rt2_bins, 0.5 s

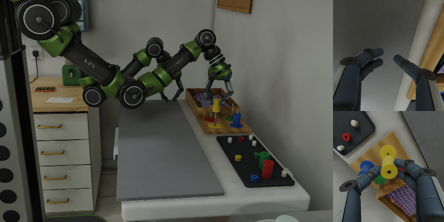R 688 -67 126, -2 1 -100, -86 50 2, 21, tips 0 -20 145, 12 19 147, -12 17 147. L 530 122 80, 0 0 -100, 100 1 0, 19, tips 0 18 145, 12 -17 146, -12 -17 146. Base. Camera 342 -1245 513, 12 93 -34, 99 -12 2

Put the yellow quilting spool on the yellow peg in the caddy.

0 128 128 112 128 128 128 243 128 128 128 128 128 128 128 127 128 128 128 128 128 128 128 216 128 128 128 128 128 128 128 128 128 128 128 128
